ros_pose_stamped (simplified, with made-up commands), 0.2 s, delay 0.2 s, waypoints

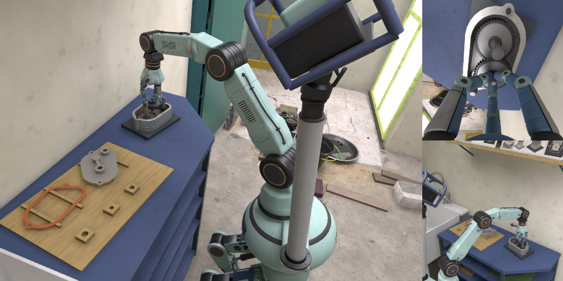R 520 -267 972, 2 -3 -100, 87 -50 3, 4, tips 0 -8 146, 9 6 146, -10 6 147. Base. Camera 86 788 1607, 12 -80 -59, -97 -23 11
pose: {position: {x: 0.5203, y: -0.2670, z: 0.9718}, orientation: {x: 0.865, y: 0.502, z: 0.000, w: 0.017}}
gripper: {position: 0.0044}
thumb: {thumb_x: 0.0000, thumb_y: -0.0082, thumb_z: 0.1463}
index: {index_x: 0.0094, index_y: 0.0057, index_z: 0.1462}
middle: {middle_x: -0.0097, middle_y: 0.0059, middle_z: 0.1467}
base: {forward: 0.0000, left: 0.0000, turn_left: 0.000}

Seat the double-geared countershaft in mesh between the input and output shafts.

pose: {position: {x: 0.5201, y: -0.2667, z: 0.9614}, orientation: {x: 0.865, y: 0.502, z: 0.000, w: 0.018}}
gripper: {position: 0.0211}
thumb: {thumb_x: 0.0000, thumb_y: 0.0138, thumb_z: 0.1323}
index: {index_x: -0.0166, index_y: -0.0113, index_z: 0.1242}
middle: {middle_x: 0.0183, middle_y: -0.0110, middle_z: 0.1235}
base: {forward: -0.0005, left: -0.0001, turn_left: 0.000}
